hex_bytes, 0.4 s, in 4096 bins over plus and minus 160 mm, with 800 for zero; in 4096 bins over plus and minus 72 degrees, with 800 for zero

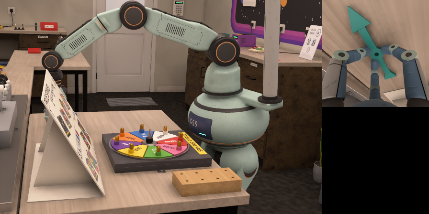R -397 485 1497, 0 100 0, 74 0 -68, 25, tips 0 -19 145, 20 11 146, -18 8 145. Base. Camera 500, 1 26 97, 100 -5 0

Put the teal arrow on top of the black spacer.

8098515DA8008007F9EDE800800800800800800800800800800800800
